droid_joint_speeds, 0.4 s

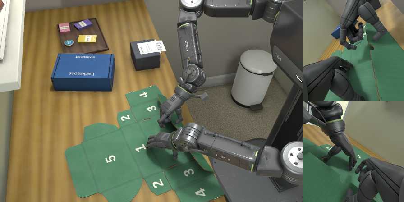R joints 87 34 -114 108 24 -46 104, 541 -31 44, 12 29 -95, 97 15 17, 27, tips 14 12 90, 13 67 91, 5 36 63, -8 34 56, -18 33 50. L joints 69 28 -85 76 81 -43 -12, 590 37 12, 2 -2 -100, -53 85 -3, 81, tips 13 10 103, 18 -89 104, 3 -91 104, -11 -90 102, -24 -88 86. Torso joints 706. Base. Camera 857 609 958, -24 -63 -74, -94 34 1

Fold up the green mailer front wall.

[0.04, 0.11, 0.03, 0.29, -0.02, -0.18, 0.03, 0.68, -0.003, 0.001, 0.000, 0.000, 0.000, 0.000, 0.000, 0.000, 0.000, 0.000, 0.000, 0.000, 0.000, 0.000, 0.000, 0.00, 0.00, 0.00, 0.01, 0.00, 0.00, 0.01, 0.09, 0.000, 0.000, 0.000, 0.000, 0.000, 0.000, 0.003, 0.006, 0.002, 0.000, 0.000, 0.000, 0.000, 0.000, 0.000, 0.000, 0.000, 0.000, 0.000]
